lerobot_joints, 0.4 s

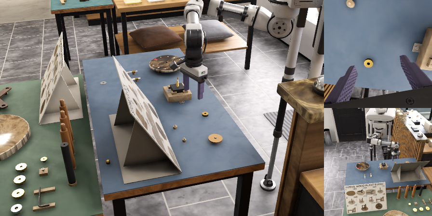R joints 18 102 -91 108 -79 86 53, 622 281 108, 0 -1 -100, 60 -80 1, 76. Torso joints 642. Base. Camera 678 1563 834, 5 -85 -53, -100 -4 -3
{"j1.pos": 18.1, "j2.pos": 101.6, "j3.pos": -91.1, "j4.pos": 108.3, "j5.pos": -79.1, "j6.pos": 85.8, "j7.pos": 52.6, "grip.pos": 69, "t1.pos": 641.7, "forward.pos": 0.0, "left.pos": 0.0, "turn_left.pos": 0.0}

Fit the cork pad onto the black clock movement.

{"j1.pos": 0.7, "j2.pos": 99.2, "j3.pos": -92.6, "j4.pos": 99.9, "j5.pos": -81.1, "j6.pos": 86.0, "j7.pos": 47.2, "grip.pos": 69, "t1.pos": 641.1, "forward.pos": 0.0, "left.pos": -0.1, "turn_left.pos": 0.0}
